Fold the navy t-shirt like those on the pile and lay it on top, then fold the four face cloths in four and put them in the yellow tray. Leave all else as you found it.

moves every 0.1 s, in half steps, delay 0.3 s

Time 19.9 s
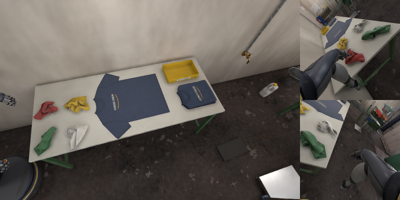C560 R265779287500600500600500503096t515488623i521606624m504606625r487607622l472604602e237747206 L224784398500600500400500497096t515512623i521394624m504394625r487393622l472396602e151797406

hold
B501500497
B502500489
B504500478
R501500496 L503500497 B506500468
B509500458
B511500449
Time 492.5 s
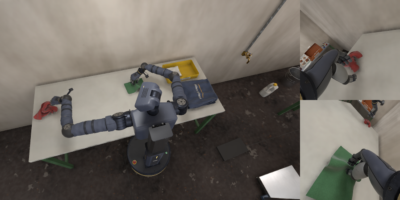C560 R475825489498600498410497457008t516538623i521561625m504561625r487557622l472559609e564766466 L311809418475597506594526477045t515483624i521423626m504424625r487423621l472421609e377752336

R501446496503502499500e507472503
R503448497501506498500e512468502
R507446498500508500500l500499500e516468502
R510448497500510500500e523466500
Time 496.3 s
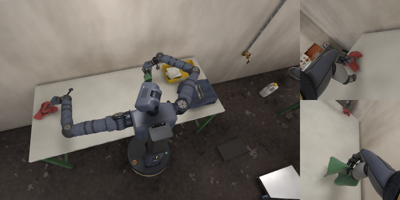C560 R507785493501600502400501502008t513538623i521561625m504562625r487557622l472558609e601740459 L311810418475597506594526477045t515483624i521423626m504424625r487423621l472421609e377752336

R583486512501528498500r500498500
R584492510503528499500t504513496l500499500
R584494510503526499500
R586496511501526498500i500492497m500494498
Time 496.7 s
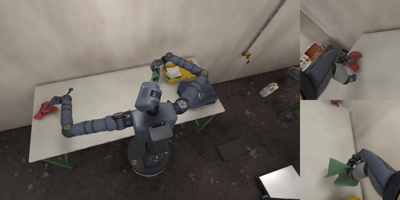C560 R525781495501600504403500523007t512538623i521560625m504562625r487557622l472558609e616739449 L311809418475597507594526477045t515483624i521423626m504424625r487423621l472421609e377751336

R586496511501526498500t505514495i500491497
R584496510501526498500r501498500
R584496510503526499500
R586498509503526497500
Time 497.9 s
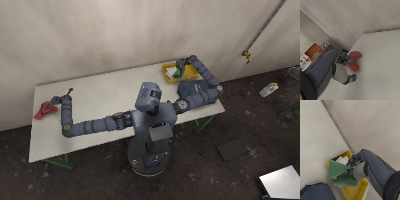C560 R582778502507600505433501575006t510538623i521558625m504561625r487555622l473556609e640747420 L311809418475597506594526477045t515483624i521423626m504424625r487423621l472421609e377752336

R591502515501522498500
R597506515501522498500
R595508515501520498500
R589512514501520498500
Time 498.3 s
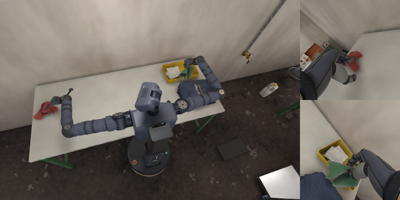C560 R601778505509599505450500586006t510538623i521558625m504561625r487555622l473556609e643749413 L311809418475597506594526477045t515483624i521423626m504424625r487423621l472421609e377752336

R572518514501518498500
R551526513501516498500
R533544508501510498500
R521560506501506498500
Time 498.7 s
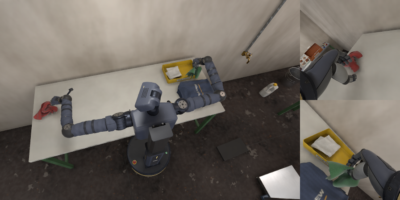C560 R622780508511599503464501593006t510538623i521558625m504561625r487555622l473556609e645750410 L311809418475597506594526477045t515483624i521423626m504424625r487423621l472421609e377752336

R512558502
R506544500
R500524500
hold
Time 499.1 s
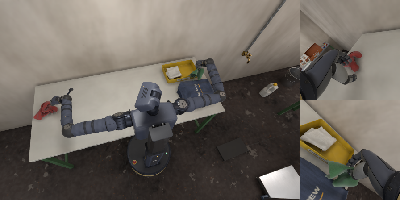C560 R630789511512599503471501596006t510539623i521557625m504561625r487555622l473556609e645750409 L311810418475597506594526477045t515483624i521423626m504424625r487423621l472421609e377752336

hold
hold
hold
hold
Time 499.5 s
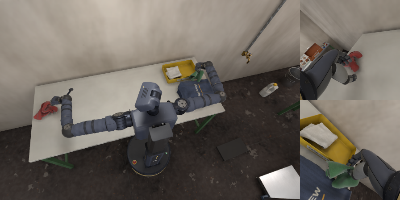C560 R631796511512599503472501596006t510539623i521557625m504561625r487555622l473556609e645750408 L311809418475597506594526477045t515483624i521423626m504424625r487423621l472421609e377752336

hold
hold
hold
R500504506
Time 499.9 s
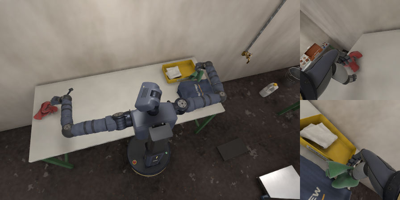C560 R631796511512599503472501596006t510539623i521557625m504561625r487555622l473556609e645750408 L311809418475597506594526477045t515483624i521423626m504424625r487423621l472421609e377752336

R496510516498502499500
R491516524
R488518532496500499500
R488522536496502499500
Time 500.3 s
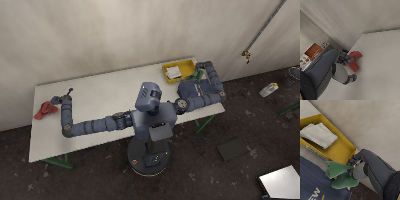C560 R631796512512599503472501596006t510539623i521557625m504561625r487555622l473556609e645750409 L311809418475597506594526477045t515483624i521423626m504424625r487423621l472421609e377752336

R487526540496502499500
R487526540496502499500
R487526540496502499500
R487526540496502499500
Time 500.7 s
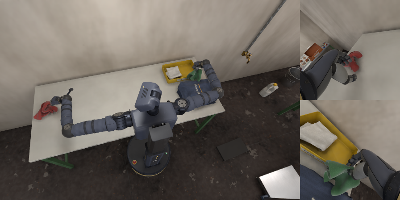C560 R628801519513599500473504596006t510538623i521557625m504561625r487555622l473556609e642750416 L311809418475597506594526477045t515483624i521423626m504424625r487423621l472421609e377752336

R486526542496502499500
R487528540496502499500
R487526540499502497500
R487526540499502497500
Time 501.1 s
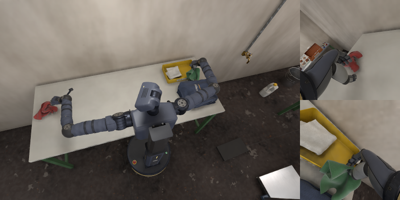C560 R625807528513599496474507596006t510538623i521557625m504561625r487555622l473556609e637751427 L311809418475597506594526477045t515483624i521423626m504424625r487423621l472421609e377752336

R487528540
R488530538503502499500
R488530536505502498500
R489532534507500498500e472512530
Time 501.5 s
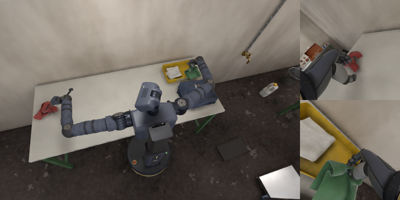C560 R622813536514599494476510596006t510538623i521557625m504561625r487555622l473556609e630752437 L311809418475597506594526477045t515483624i521423626m504424625r487423621l472421609e377752336

R490532532506500500500e470512529
R493532529506500500500
R493530525t507514495
R495524518504500500500
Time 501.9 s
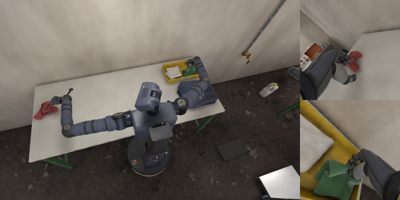C560 R620820544515599497476507597006t510539623i521557625m504561625r487555622l473556609e623755444 L311809418475597506594526477045t515483624i521423626m504424625r487423621l472421609e377752336

R498518512
R500510506
R499502502502500501500
hold
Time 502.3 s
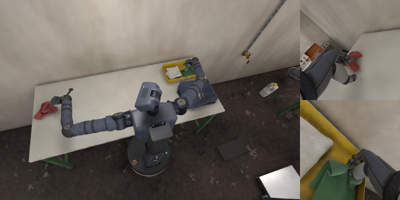C560 R619826549515599500476504597006t510539623i521557625m504561625r487555622l473556609e617759449 L311810418475597506594526477045t515483624i521423626m504424625r487423621l472421609e377752336

hold
hold
R499506504
R495514509
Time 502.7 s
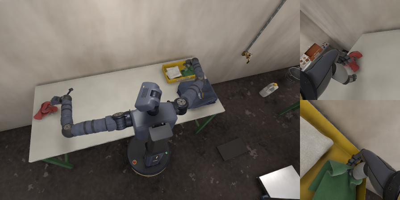C560 R618827550514599501476503597006t510539623i521558625m504561625r487555622l473556609e616760450 L311809418475597506594526477045t515483624i521423626m504424625r487423621l472421609e377752336

R492516510501500498500
R492516510
R495516509
R495514509499500497500
R498508506
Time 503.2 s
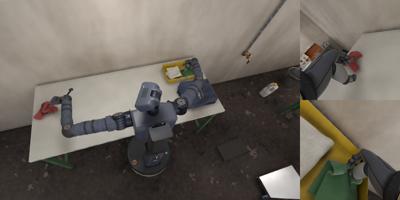C560 R617829551515599501476503597006t510539623i521558625m504561625r487555622l473556609e614762451 L311809418475597506594526477045t515483624i521423626m504424625r487423621l472421609e377752336

hold
hold
hold
R499500504502500501500t506511497i499494498
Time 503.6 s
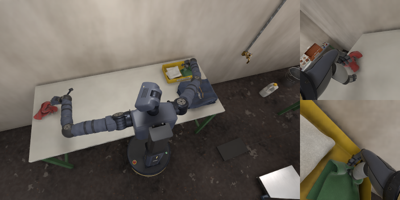C560 R616832553516599500476504597006t510539623i521558625m504561625r487555622l473556609e610764454 L311809418475597506594526477045t515483624i521423626m504424625r487423621l472421609e377752336

R500500506504500501500t506510497i499495498m500495498
R498500506504500501500t506506499i499497499m500497499r500501500l499502500
R498500506504500501500t505498501i500502500m500500499r500505500l499506500
R500500506506500502500t505491501i500507500m500504500r500510500l500507500
R498500506t504493501i500505500m500502500r500507500l500507500
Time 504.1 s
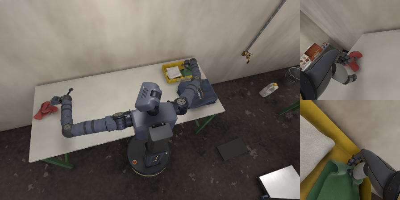C560 R616832554516599501476503597006t510538623i521558625m504561625r487555622l473556609e609764454 L311809418475597506594526477045t515483624i521423626m504424625r487423621l472421609e377752336

R499500504504500501500t503487500i500511500m500508500r500509500l500509500
R499498504504500501500t502492500i500503500m500503500r500503500l500506500
R500498504504500501500t502486499i500508500m500509500r500509500l500510500
R500500504504500501500t502488499i500505500
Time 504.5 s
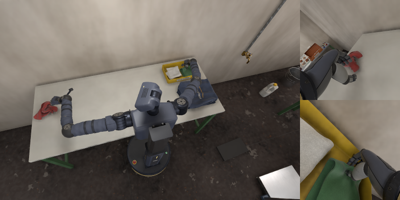C560 R616832555515599504476500597017t514532624i521563625m504564625r487563622l472563609e609765454 L311809418475597506594526477045t515483624i521423626m504424625r487423621l472421609e377752336

R499500504t501490500
hold
R500500500
Rt500500501
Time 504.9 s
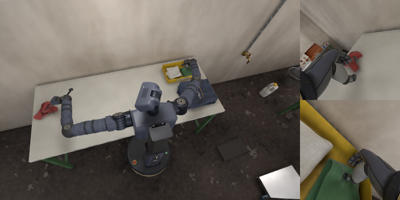C560 R616832556514599507475496597038t516519624i521571625m504572625r487572622l472574609e609765453 L311809418475597506594526477045t515483624i521423626m504424625r487423621l472421609e377752336

Rt500502500
R501492498t499503500
R501480496t499503500
R503470493t499504500
R504464489
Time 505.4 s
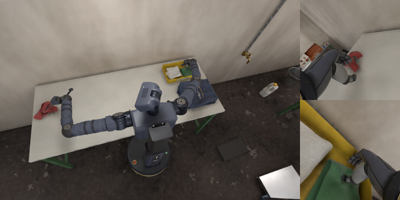C560 R615831556514599507476496597044t516515624i521573625m504574625r487574622l472575609e609765453 L311809418475597506594526477045t515483624i521423626m504424625r487423621l472421609e377752336

R509464482499500504500
R511466476498500506500
R512472468500500506500t500501500
R515474461500500506500e547476460
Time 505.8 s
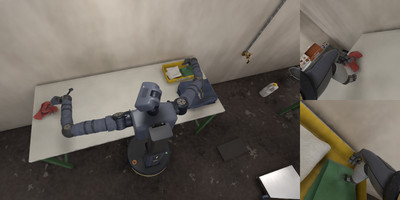C560 R616826555514599507476496597040t515519624i521573625m504574625r487574622l472575609e614762451 L311809418475597506594526477045t515483624i521423626m504424625r487423621l472421609e377752336

R518480458498500506500
R516486457498500506500
R512492464
R510494474499500504500
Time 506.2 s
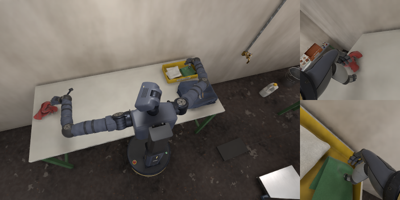C560 R619819548510599507476496597039t515520624i521573625m504574625r487574622l472575609e623757444 L311810418475597506594526477045t515483624i521423626m504424625r487423621l472421609e377752336

R506498485
hold
hold
hold
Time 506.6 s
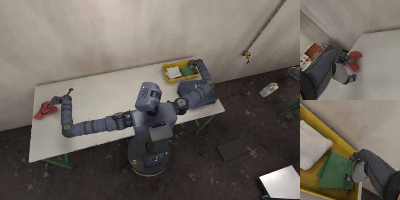C560 R622817540507600506476496597038t515520624i521573625m504574625r487574622l472575609e630755436 L311809418475597506594526477045t515483624i521423626m504424625r487423621l472421609e377752336

R502506501l500501500
R503514499t500499500i500502500m500501500r500502500l500502500
R503522499499500502500
R503528497t500498500i500502500m500502500r500502500l500502500
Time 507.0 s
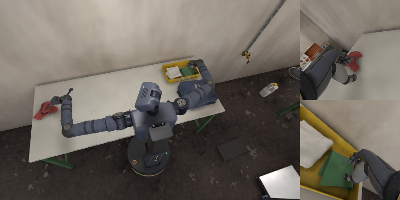C560 R622817540506600506476496597038t515520624i521573625m504574625r487574622l472575609e631755436 L311809418475597506594526477045t515483624i521423626m504424625r487423621l472421609e377752336

R504532495499500502500
R504534495500498504500t500498500i500502500m500502500r500502500l500502500
R503534497
R503532497499500502500t500498500m500502500l500502500
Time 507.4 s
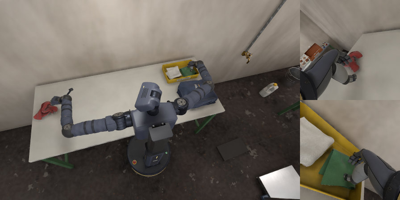C560 R622822539505600505476496597041t515519624i521575625m504575625r487576622l472577609e630757436 L311809418475597506594526477045t515483624i521423626m504424625r487423621l472421609e377752336

R501524496i500501500
R501516498499500502500
R501508498
hold
